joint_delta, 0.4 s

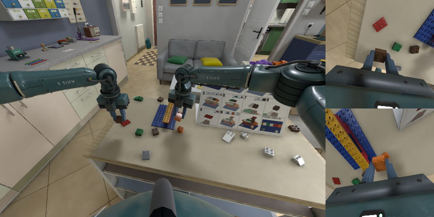R joints 98 19 -107 75 -78 78 -99, 535 -82 109, -1 1 -100, -45 -89 -1, 30. L joints 98 41 -103 93 -84 82 49, 495 197 125, 0 0 -100, -4 -100 0, 30. Torso joints 346. Base. Head 0 40. Camera 114 0 503, 76 0 -64, 0 -100 0

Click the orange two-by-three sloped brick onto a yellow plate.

R460376517353496511350470 L500500500500500500500471 B500500500 E500500
